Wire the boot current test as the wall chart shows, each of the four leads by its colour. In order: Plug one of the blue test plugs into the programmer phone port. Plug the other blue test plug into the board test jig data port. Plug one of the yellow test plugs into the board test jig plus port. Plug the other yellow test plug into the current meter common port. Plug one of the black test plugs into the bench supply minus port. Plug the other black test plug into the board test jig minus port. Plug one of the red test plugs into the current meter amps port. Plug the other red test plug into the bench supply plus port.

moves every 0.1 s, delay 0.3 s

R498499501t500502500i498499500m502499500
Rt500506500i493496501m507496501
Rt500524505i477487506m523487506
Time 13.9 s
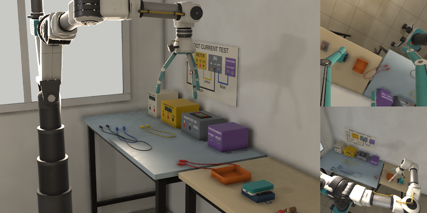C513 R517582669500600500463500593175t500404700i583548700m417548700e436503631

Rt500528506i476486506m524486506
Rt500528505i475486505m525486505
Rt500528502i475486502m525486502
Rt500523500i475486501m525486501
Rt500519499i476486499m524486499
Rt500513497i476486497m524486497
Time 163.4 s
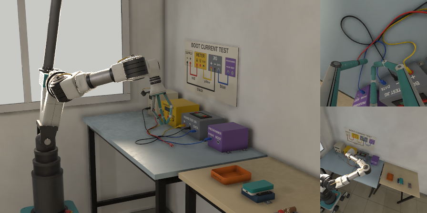C513 R505651811522595479581494558014t500474699i506503700m494503700e465571736

R508504474500513499500
hold
hold
hold
hold
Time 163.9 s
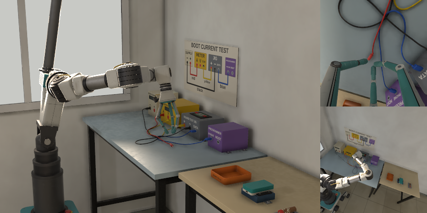C513 R512656791514596475596493529014t500474699i506503700m494503700e462575727

hold
R499511501
R499524501500501500500
R499536501
R499538501
R499531501e504512502
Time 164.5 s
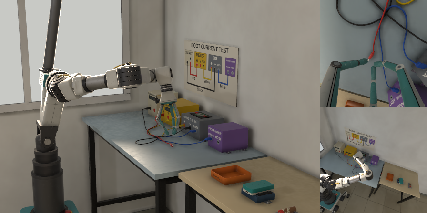C513 R512659791514596475596493527014t500474699i506503700m494503700e462576727

R499521501
R499511501
R498505501500500499500
hold
Rt500499501
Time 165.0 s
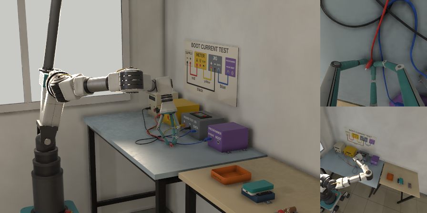C513 R512670791514596474596494527014t500474699i505503700m494503700e464580728

Rt500498502
Ri501500500
Rt500502500i497499500m503499500
Rt500506500i496498500m504498500
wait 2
Rt500505500
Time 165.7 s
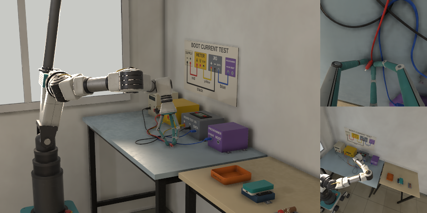C513 R512670791514596474596493527011t500475699i505503700m494502700e464580729

Rt500505500
Rt500504499i494496497m508497497
Rt500511496i483490492m519490491
R500502500t500520492i473484485m529485484
Rt500523491i470483483m532483482
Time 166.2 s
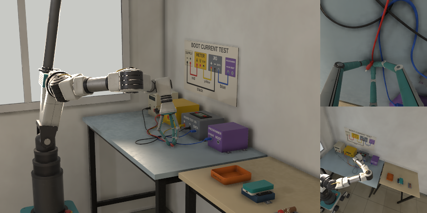C513 R512670791514596474596493527007t500481700i504502700m494502701e464580729

Rt500521492
R499500500
R499497500
R499493500
R499482501
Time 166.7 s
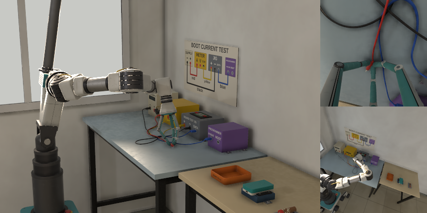C513 R512671791514596474596493527004t500483698i503501699m496501700e464581729

R498470503500499500500t500517495i474485486m527486486
R494462512500496500500t500513496i479488489m523489489
R489460523500491500500e501482509
R481465541500484501500e506480520
R475471556499478501500e511480531
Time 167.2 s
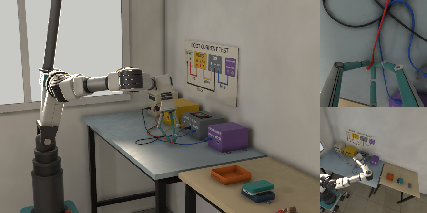C513 R512664792514596475596493528004t500483698i503501699m496501700e463578728

R469478568499474501500e514482540
R467482574499472501500e516484546
R466483577499470501500e515485549
R465483577499470501500e513485551
R465484577499470501500e511485555
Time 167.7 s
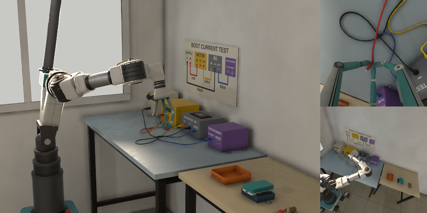C513 R505654810519596478587494550004t500483698i503501699m496501700e466572736

R465485577500470501500e509488555
R466485577500470501500e507490556
R466488576500470501500e505493558
R466492575499470501500e503495558
R467497574499471501500e501498558
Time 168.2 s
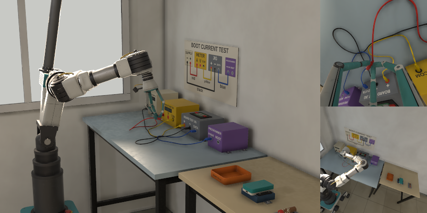C513 R491647843526596487557496582004t500483698i503501699m496501700e471564762

R467502573499471501500e500503557
R468504573500471500500e498506556
R468506572500471500500e496509557
R468507572500472500500e493509557
R468508572500472500500
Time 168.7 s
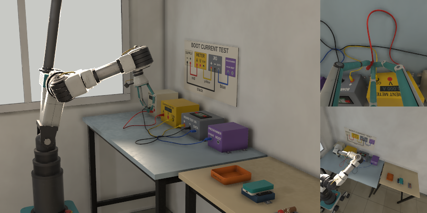C513 R480646872528596496521498598004t500483698i503501699m496501700e472563786

R469508572500472500500m523488489
R469507572500471499500
R469508571500472499500e484516554
R475510566500474499500e483515549
R482515558500478499500e484517543
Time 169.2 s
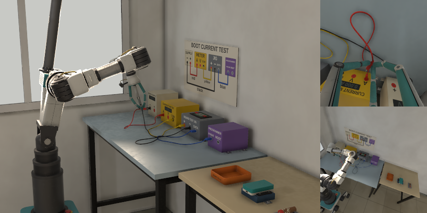C513 R468650901528596505483499599004t500483698i503501699m496501700e468567808

R495520545500484499500
R505524533500490500500t500515496i477487489m524488488
R511523521501495500500t500514496i479488489m523488489
R511518512
R508511506
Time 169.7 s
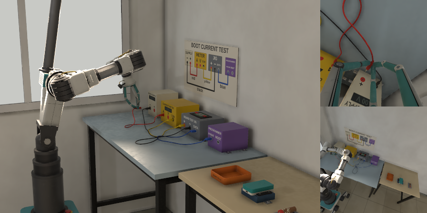C513 R463656923526596512457500590004t500483698i503501699m496501700e463573825

hold
hold
hold
hold
hold
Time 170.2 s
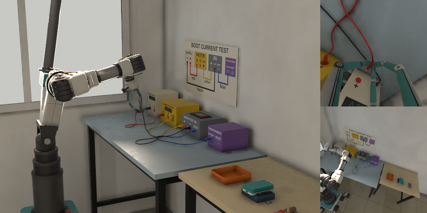C513 R466661926526596513455500589004t500483698i503501699m496501700e463577827

hold
R506499503
R514498507
R524498511499500500500
R529498514
R526499513
R520499510e495504510
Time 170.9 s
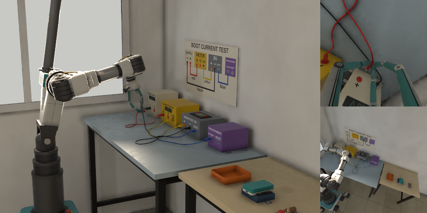C513 R469661928526596513455500590004t500483698i503501699m496501700e462578827

R512499506
hold
hold
hold
hold
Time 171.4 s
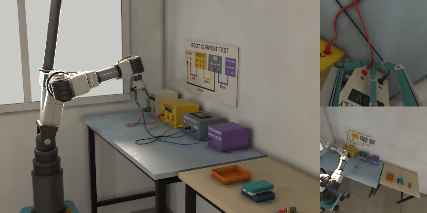C513 R477661931525596512455500589004t500483698i503501699m496501700e461580830

R500499501
R502500502
R503500502
R504500503
R506499503
R507499504
R506499503
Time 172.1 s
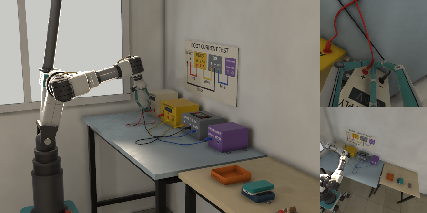C513 R478661932526596513455500590004t500483698i503501699m496501700e461580831

Rt500515495i477487488m524488488
Rt500517494i474486486m526486486
Rt500520493i471484484m529485484
Rt500521493i470483483m530484483
hold
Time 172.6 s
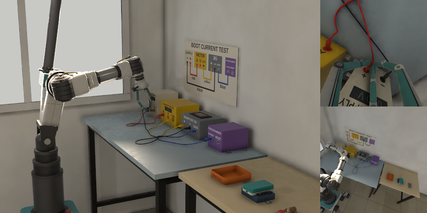C513 R480661933525596512455500589004t500482698i504501699m496501700e460581832

Rt500491500i502502500m498502500
Rt500492500m498503500
Rt500493499
Rt500494500
Rt500498501
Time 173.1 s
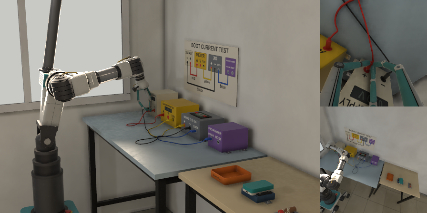C513 R481661933525596513455500589007t500480698i505501700m495501700e460581832

Rt500499502
hold
hold
hold
hold
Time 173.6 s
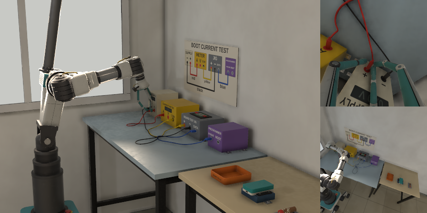C513 R481661933526596513455500589014t500473699i506503700m494503700e460581832

R495500499501501497500
R491501497502502495500
R488502495503503493500
R487503494504503493500
R490502495
R494501497502501497500
hold
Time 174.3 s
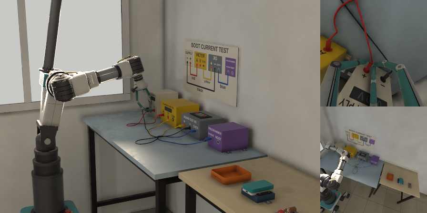C513 R479661932531594514457501590014t500473699i506503700m494503700e461580830

hold
R499499500
hold
Rt500502500i497499500m503498500
Rt500504500i496498500m504498500
hold
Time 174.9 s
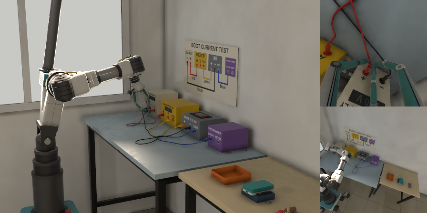C513 R478662931534593516458500591014t500474699i506503700m494503700e462579829

Rt500504500
R499498499t500504500
Rt500504500
Rt500504500i496499499m504498499
Rt500504500i494497499m507497499
Rt500505500
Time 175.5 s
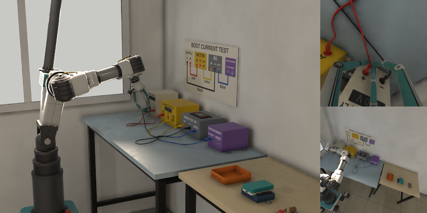C513 R478662931534593516458500591008t500480699i505502701m495502701e462579829

R500498501t500505500
R502498502t500505500
R504497503t500506500
R505498504t500506500
R505498503t500507499
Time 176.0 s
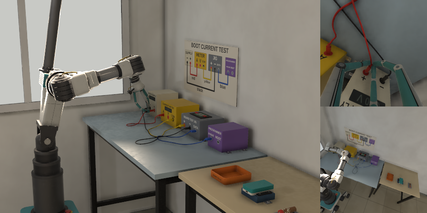C513 R478661931534593516458500591004t500485700i506501702m497502701e462579829

Rt500509496i483494493m512491494
Rt500517493i473488487m520485488
R503499501500500499500t500523490i465483482m528481483
R502499501
hold
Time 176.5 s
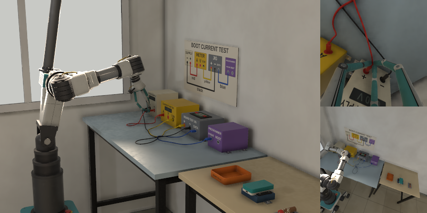C513 R479661932534593516458500591002t500488699i507500702m500503700e461579829

Rm520482487
Rt500519493i466489483
R502498502
R503498502
R505498502
R506498503
R507498504
R508498504
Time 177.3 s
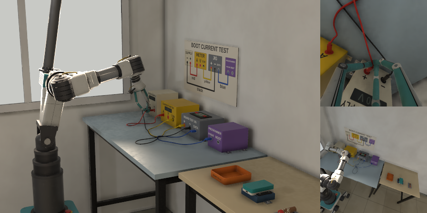C513 R479661931534593515458500591006t500491698i507494701m510504697e461579829

R508498505
Rm515481488
hold
hold
hold
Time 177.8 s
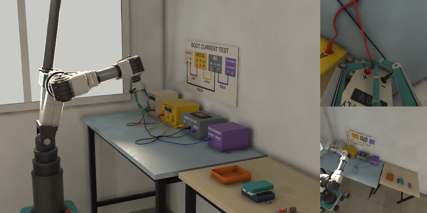C513 R479661931533593515458500591008t500491697i507493701m512504697e461580830

hold
hold
R502498502
R498499500e501496497
R497499499
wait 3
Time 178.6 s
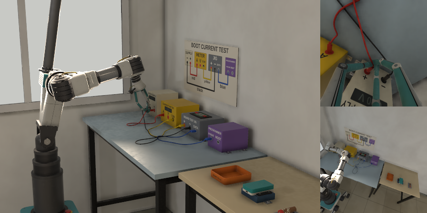C513 R479661931534593515459500591007t500492697i507493700m512503697e461580830

hold
Rt500491501i499510499m489496501
hold
R499498501t500490501m489496501
Rt500490502i498509500m487496502
Rt500490502m489499502
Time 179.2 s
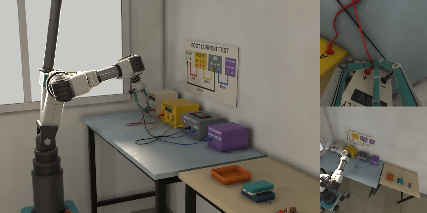C513 R479661931534593515458500591007t500489698i507494700m509504697e462578829

Rt500493501i497501500m491501502
Ri498499499m490503502
Rm493502501
Rm497502500
Rm504499499
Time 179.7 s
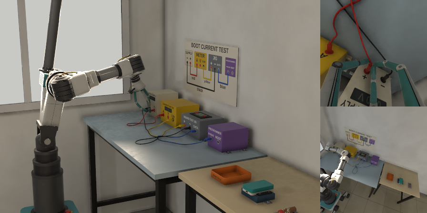C513 R479661931534593516458500591015t500474700i506504700m492503700e462578829

Rm506498499
Rm506498499
hold
Rm504499499
Rm505498499
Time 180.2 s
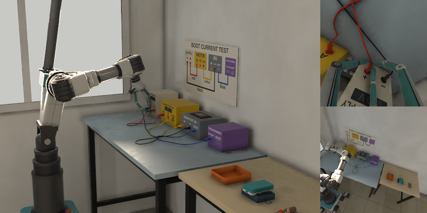C513 R479661931534593516458500591015t500474700i505504699m492504700e462578829

R497499500m506498499
R495500500m503498499
Rm500499500
Rm499500500
hold
hold
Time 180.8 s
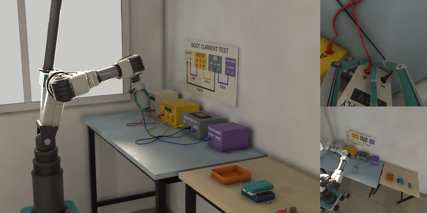C513 R478661931534593516458500591013t500474700i507503700m496503700e461578829

Rt500506500i496498500m503498500
hold
R499499500t500506500i496498500
Rt500506500
Rt500506500i494497499m506497499
Rt500506500
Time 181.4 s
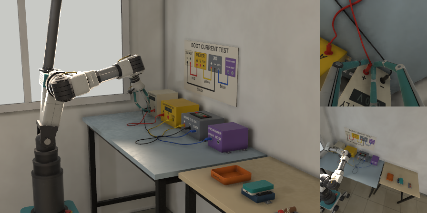C513 R478661931534593516458500591009t500479700i505502700m495502700e461578829

Rt500507500i494497499
R500499500t500507499m506497498
R501498501t500508499
R502497503t500508497i489495495m511493495
R503497504t500516494i479489490m520487490
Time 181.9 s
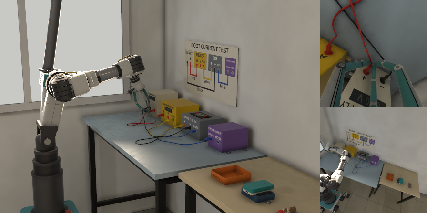C513 R478661931534593516458500591004t500485701i505501701m495503702e461578829

R505497504500500500500t500523491i470484484m529482484
R505498503t500523490i468483483m530481483
Rt500521492i470485484m526483485
R504499502t500515495i475489488m519487490
Rt500516495i473488487m520486489
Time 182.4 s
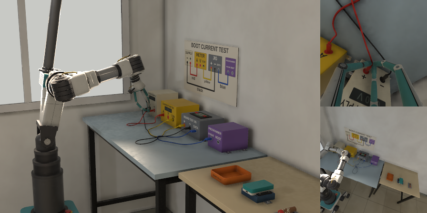C513 R478661932534593515458500591001t500488700i505501701m499502700e461579830

Rt500517494i471487486m521485488
Rt500518493i470486485m523485487
Rt500519493i469485484m524484486
R505499501t500520492i467484483m525483485
R507499501t500521492i466484482m526482484
R509498501
R509498502
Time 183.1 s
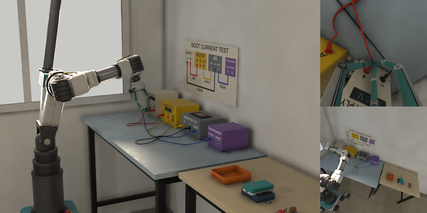C513 R479661932533593515458500591001t500489699i507501702m500502700e461579830

R509498503
R509498504
Rm525483485
hold
hold
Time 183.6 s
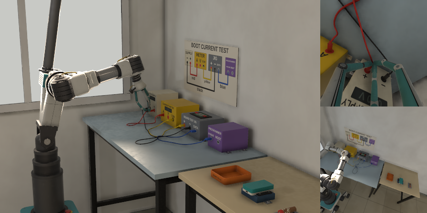C513 R480661931533593515458500591001t500489699i508500702m502502699e461579830

R499500500
R495499498
R494499498
hold
hold
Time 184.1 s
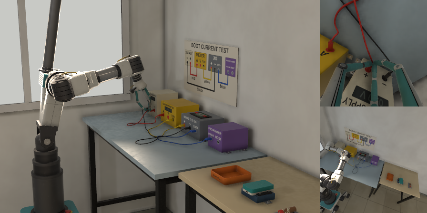C513 R481660932534593515458500591001t500489699i508500702m502501699e461579830

Rt500518493i468486483m523485487
Rt500518493i466485483m524484486
Rt500519493m525484486
Rt500494500i496503498m495501500
Rt500496498i499504498m493502500
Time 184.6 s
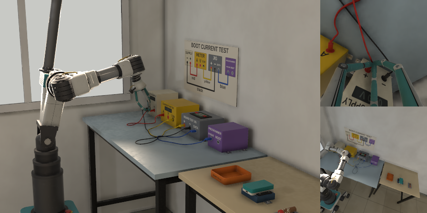C513 R480660931534593516458500591000t500491698i507499702m501501699e462579829

Rt500496498
Rt500495499i499502499
Rt500490502
Rt500487503
hold
hold
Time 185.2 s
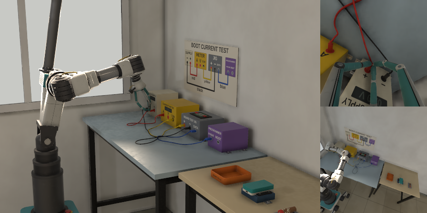C513 R479660931534593516458500591007t500484697i506503700m494503699e462579829

Rm501500501
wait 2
R497493499t500504500i513508499m486508499
R493485498t500498500i518511499m481510499
R485472494499500501500t500492501i521513500m478512500
R476461490499500502500t500485500i518511500m482510500e498477492
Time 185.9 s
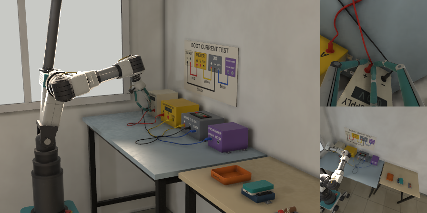C513 R479660931534593516458500591016t500475699i508504700m492505700e462578829

R464453484498500504500t500483500i516509500m484509500e497470489
R454448479497500505500t500483500i516509500m485509500e495465488
R446446475496500507500t500483500i515509500m485509500
R442446474496500508500t500484500i514509500m486509500
R442448474496500509500
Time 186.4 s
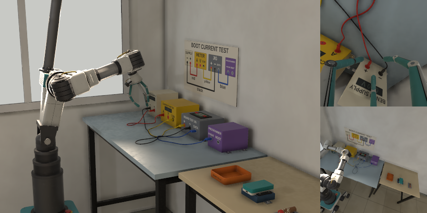C513 R470646927531594515458500591075t500455699i538522699m462522700e461569826

R445451475496500508500i505503500e492473491
R455460479496500507500e492478495
R466470484496500505500m499500500e493483496
R479482491
R489490496
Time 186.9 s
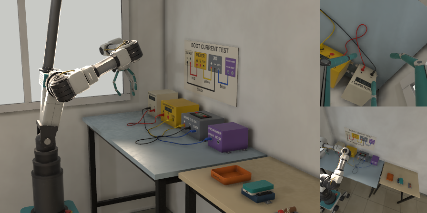C513 R450629918523597511458499591107t500440699i552530700m448530700e459560822

hold
hold
hold
hold
hold
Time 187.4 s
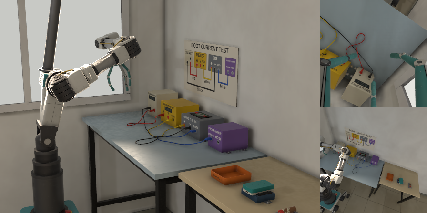C513 R443623914519598508458500591108t500440699i552530700m448530700e457555821

hold
hold
hold
hold
hold
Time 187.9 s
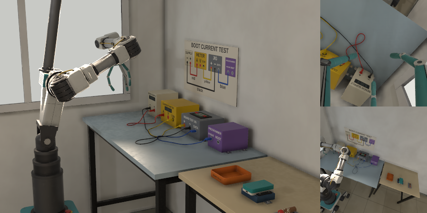C513 R443623914519598508458501591108t500440699i552530700m448530700e457555821

hold
